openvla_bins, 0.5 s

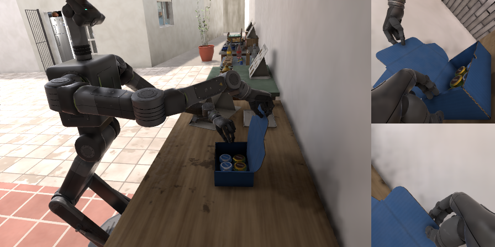R 308 -35 950, 35 82 45, 91 -41 5, 1, tips 16 40 123, 23 58 125, 5 53 123, -10 40 62, -21 40 56. L 214 84 1186, 38 91 -15, -25 26 93, 30, tips 15 -24 124, 24 -69 125, 6 -70 126, -10 -40 66, -21 -39 59. Base. Camera 664, -8 -90 -42

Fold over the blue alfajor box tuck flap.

115 129 130 133 138 107 0 127 129 128 128 127 128 128 127 128 128 129 125 127 129 126 128 128 128 128 128 128 71 128 128 128 127 127 128 128 129 127 128 128 128 128 128 128 128 128 128
